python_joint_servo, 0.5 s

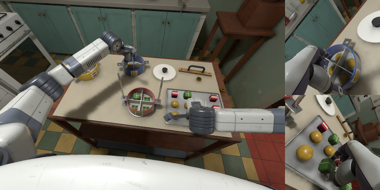R joints 66 48 -101 138 19 -101 86, 399 -189 71, 4 -29 -96, 100 1 4, 19, tips 15 23 124, 15 70 125, 7 43 68, -9 40 60, -21 39 55. L joints 59 31 -58 78 49 -62 19, 689 155 93, 0 0 -100, -94 35 0, 61, tips 15 5 125, 15 -99 125, 6 -44 74, -10 -40 66, -21 -39 59. Torso joints 743. Base. Head 7 56. Camera 121 9 602, 56 7 -83, 13 -99 0
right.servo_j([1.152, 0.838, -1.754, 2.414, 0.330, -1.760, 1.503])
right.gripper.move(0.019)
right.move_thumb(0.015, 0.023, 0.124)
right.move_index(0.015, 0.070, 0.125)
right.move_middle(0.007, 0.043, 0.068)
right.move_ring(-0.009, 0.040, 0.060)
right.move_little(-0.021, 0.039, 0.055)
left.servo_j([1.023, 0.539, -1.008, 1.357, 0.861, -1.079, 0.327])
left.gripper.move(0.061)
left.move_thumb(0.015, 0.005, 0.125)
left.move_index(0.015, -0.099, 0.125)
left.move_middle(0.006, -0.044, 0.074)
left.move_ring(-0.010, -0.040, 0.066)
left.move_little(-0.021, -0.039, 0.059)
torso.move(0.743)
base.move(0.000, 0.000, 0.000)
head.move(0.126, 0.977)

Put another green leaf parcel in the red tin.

right.servo_j([1.181, 0.845, -1.712, 2.448, 0.387, -1.793, 1.484])
right.gripper.move(0.004)
right.move_thumb(0.015, 0.032, 0.123)
right.move_index(0.015, 0.061, 0.123)
right.move_middle(0.007, 0.044, 0.063)
right.move_ring(-0.010, 0.041, 0.057)
right.move_little(-0.021, 0.040, 0.052)
left.move_index(0.015, -0.098, 0.125)
left.move_little(-0.021, -0.039, 0.060)
head.move(0.129, 0.976)
